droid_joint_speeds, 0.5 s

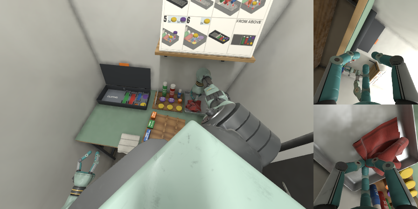R joints 16 50 19 47 74 -112 -75, 311 -685 843, -6 7 -100, 36 93 4, 1, tips 0 -9 144, 9 3 143, -6 2 142. L joints -4 24 -23 80 -48 44 -79, 439 110 861, 66 -75 0, 66 58 49, 33, tips 0 25 147, 21 -12 147, -22 -12 147. Torso joints 510. Base. Head -42 52. Camera 80 -53 1538, 46 -41 -79, -67 -74 0

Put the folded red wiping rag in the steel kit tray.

[-0.03, -0.01, 0.01, 0.02, 0.00, 0.01, 0.01, 0.88, 0.000, 0.000, 0.000, 0.000, 0.000, 0.000, 0.000, 0.000, 0.000, 0.00, 0.00, 0.00, 0.00, 0.00, 0.00, 0.00, 0.76, 0.000, 0.000, 0.000, 0.000, 0.000, 0.000, 0.000, 0.000, 0.000, 0.000, 0.000, 0.000, 0.000, 0.00, 0.00]
